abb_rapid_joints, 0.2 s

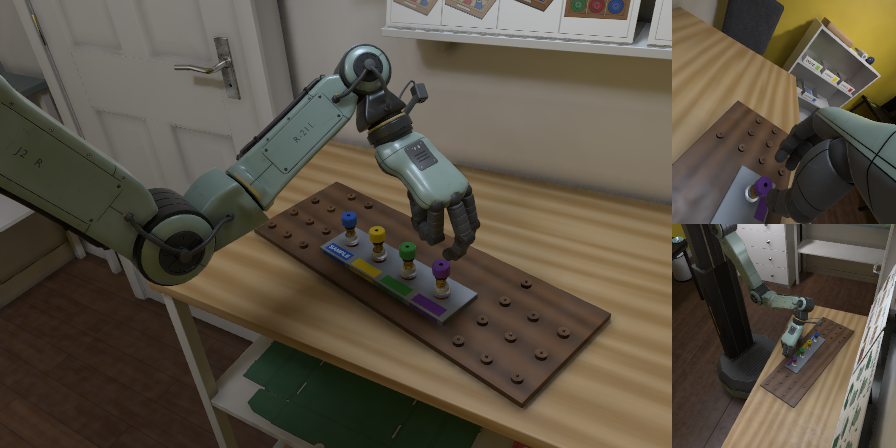R joints -2 24 89 -39 -108 75, 634 -109 938, 0 0 -100, 3 -100 0, 36, tips 19 28 148, 31 84 150, 8 84 150, -14 48 79. Torso joints 706. Base. Camera 142 -632 1473, 43 70 -57, 80 -58 -12
MoveAbsJ [-1.5,24.3,89.3,-39.4,-108.3,75.1], vmax, fine, tool0;
g_MoveTo 36.5;
Set_thumb [19.0,28.4,148.2];
Set_index [30.6,84.1,149.6];
Set_middle [8.4,83.9,149.7];
Set_ring [-13.7,48.4,79.4];
Set_torso [706.3];
Set_base [0.0,0.0,0.0];

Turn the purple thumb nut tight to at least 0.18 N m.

MoveAbsJ [-1.1,24.3,96.1,-39.3,-109.4,65.1], vmax, fine, tool0;
Set_thumb [18.9,28.1,148.2];
Set_index [30.6,84.0,149.6];
Set_middle [8.4,83.6,149.7];
Set_ring [-13.7,48.6,78.7];
Set_base [-0.1,0.0,0.0];
